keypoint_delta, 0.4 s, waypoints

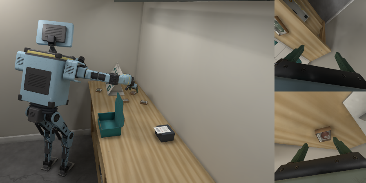R 48 844 1908, 27 81 52, -89 0 46, 84. L -532 776 2050, 19 95 25, -80 0 60, 104. Base. Camera 1754, 4 41 91, 99 -10 0

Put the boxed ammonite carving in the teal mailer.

R506500511501500500501501500 L500500500 B500500500
